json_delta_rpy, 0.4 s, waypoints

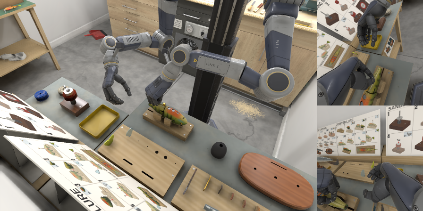R 482 -181 986, 0 75 -67, 100 0 0, 38, tips 15 20 124, 21 73 125, 4 73 125, -13 74 121, -28 76 110. L 413 -62 970, -11 10 -99, -80 59 14, 0, tips 15 -41 124, 17 -52 125, 6 -43 71, -10 -40 63, -21 -40 57. Base. Camera 878 237 1569, -56 -35 -75, -55 84 2

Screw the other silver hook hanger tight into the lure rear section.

{"right": {"position": {"x": 0.0, "y": -0.7, "z": -0.1}, "thumb": {"thumb_x": 0.0, "thumb_y": -0.4, "thumb_z": 0.0}, "middle": {"middle_x": -0.3, "middle_y": 0.0, "middle_z": 0.1}, "ring": {"ring_x": 0.1, "ring_y": -0.8, "ring_z": -0.1}, "little": {"little_x": 0.1, "little_y": 0.2, "little_z": 0.0}}, "left": {"position": {"x": -0.2, "y": -2.6, "z": 1.3}, "rotation": {"roll": 2.6, "pitch": 4.6, "yaw": -48.3}, "thumb": {"thumb_x": 0.6, "thumb_y": -10.6, "thumb_z": -3.9}, "index": {"index_x": 1.5, "index_y": 9.5, "index_z": -3.8}, "middle": {"middle_x": 0.0, "middle_y": 0.0, "middle_z": -4.1}, "ring": {"ring_x": 0.0, "ring_y": 0.0, "ring_z": -3.9}, "little": {"little_x": 0.8, "little_y": -1.0, "little_z": -2.8}}, "base": {"forward": -0.2, "left": -0.2, "turn_left": 0.0}}
